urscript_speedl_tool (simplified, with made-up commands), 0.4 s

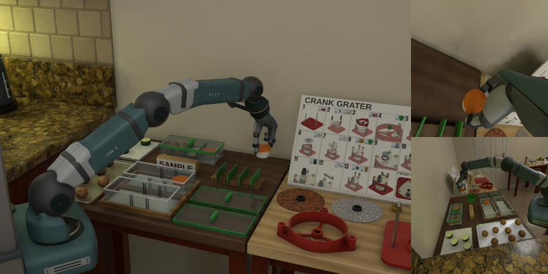R 189 696 1612, -10 98 -16, 73 18 65, 30, tips 15 14 124, 16 74 125, 6 44 67. Base. Camera 797, 0 38 93, 100 1 0

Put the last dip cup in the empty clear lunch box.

speedl(in_tool([0.040, -0.216, 0.018, 0.23, -0.57, -0.97]), a=5)
rq_move(213)
set_thumb([0.000, 0.000, 0.000])
set_index([0.000, 0.000, 0.000])
set_middle([0.000, 0.000, -0.006])
set_base([0.000, 0.000, 0.000])
